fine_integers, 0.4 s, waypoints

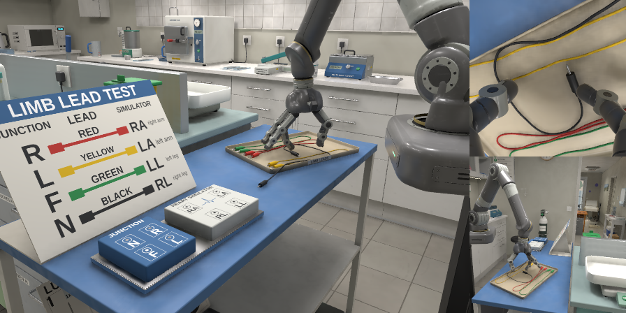R 359 -348 48, -10 -4 -99, 94 33 -10, 70, tips 0 -48 175, 30 125 157, 0 46 177, -30 125 157. Base. Camera 299 857 409, 22 -92 -33, -97 -24 1
35878,-34770,4791,-17816,-25128,1307,7002,0,-4782,17470,3034,12464,15693,0,4550,17679,-3034,12487,15671,0,0,0

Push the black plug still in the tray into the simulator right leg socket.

36072,-34723,4991,-17811,-25105,1310,6440,0,-4382,16970,3034,12425,15644,0,4150,17079,-3034,12497,15652,17,0,9
